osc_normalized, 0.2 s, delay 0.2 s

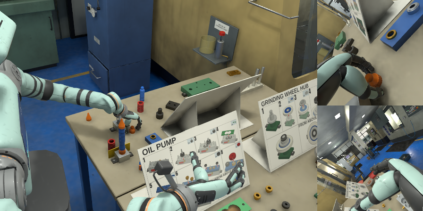R 454 -358 1327, 58 81 -7, 81 -59 -7, 81, tips 13 -10 103, 18 89 104, 3 90 105. L 492 294 875, 0 0 -100, -98 -21 0, 41, tips 13 -12 105, 20 -66 106, 5 -66 105. Base. Camera 149 -716 1788, 34 74 -59, 92 -38 6

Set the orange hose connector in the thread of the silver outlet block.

[0.000, 0.000, 0.000, 0.000, 0.000, 0.000, -1.00, 0.000, 0.000, 0.000, 0.000, 0.000, 0.000, 0.000, 0.000, 0.000, 0.000, 0.000, 0.000, 0.000, 0.000, 0.000, 0.38, 0.001, -0.019, 0.000, 0.000, 0.030, 0.000, 0.000, 0.025, 0.000, 0.000, 0.000, 0.000]
